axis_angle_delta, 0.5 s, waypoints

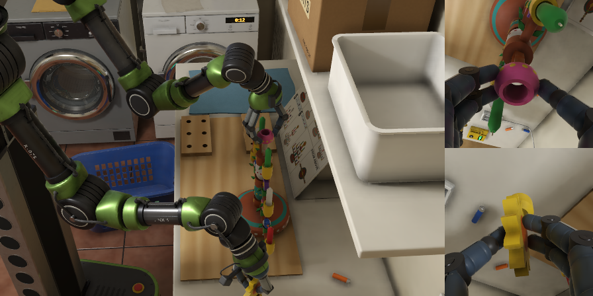R 653 -298 172, 9 13 -99, -82 58 0, 11, tips 0 -15 146, 12 11 146, -12 14 146. L 633 65 334, 8 -12 -99, 84 55 0, 34, tips 0 25 145, 12 -27 146, -12 -25 146. Base. Camera 707 -1022 1233, -13 74 -66, 99 17 0

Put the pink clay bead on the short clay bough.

right position: 0.0 0.0 0.1; gripper: 0.0; thumb: 0.0 2.1 -1.0; index: 0.0 -1.5 -0.7; middle: 0.0 -1.8 -0.8
left position: 0.0 0.0 -1.4; gripper: 2.0; thumb: 0.0 -1.5 -0.5; index: 0.0 1.3 -0.4; middle: 0.0 1.1 -0.3
base: 0.0 0.0 0.0
